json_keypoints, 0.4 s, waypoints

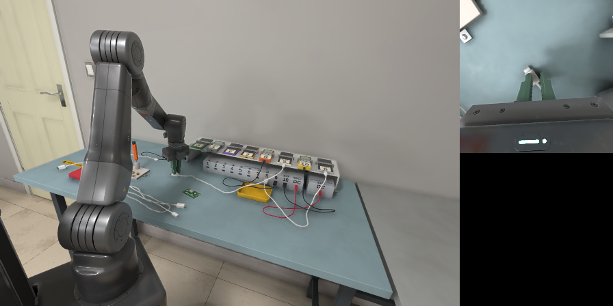R 404 329 22, -2 8 -100, 98 18 0, 14. Base. Camera 44 -508 505, 57 72 -40, 80 -60 5
{"arm": {"points": [406.3, 319.6, 141.4, 387.7, 326.2, 21.8, 421.0, 332.2, 21.7]}, "base": [0.0, 0.0, 0.000]}

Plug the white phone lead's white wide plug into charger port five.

{"arm": {"points": [406.5, 319.0, 145.0, 387.5, 326.2, 25.6, 420.7, 332.5, 25.5]}, "base": [0.2, 0.1, 0.001]}
